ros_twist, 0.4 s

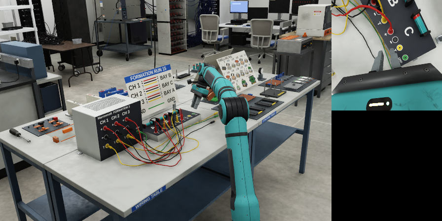R 626 -548 117, 21 33 -92, 90 -44 5, 20. Camera -304 1071 795, 54 -77 -35, -83 -56 -5

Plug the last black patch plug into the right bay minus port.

twist: {linear: {x: -0.087, y: -0.033, z: -0.001}, angular: {x: -1.18, y: 0.46, z: 0.18}}
gripper: {position: 0.020}
